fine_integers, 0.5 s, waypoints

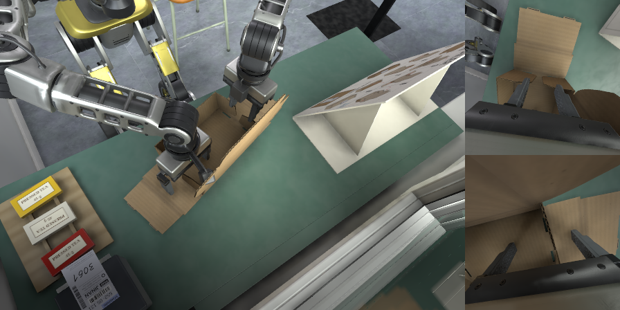R 560 -99 15, 6 1 -100, 24 -97 0, 110. L 512 89 70, 2 -4 -100, 98 22 1, 51. Base. Camera 788 -218 663, -29 32 -90, 58 81 11
56013,-9932,1511,-31098,-3786,-923,10981,51225,8934,6999,19373,24226,-224,5063,0,0,0

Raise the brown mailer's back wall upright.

56035,-9983,10,-31153,-3689,-776,11000,51335,9128,4838,18801,24047,844,4162,-7,-6,-2
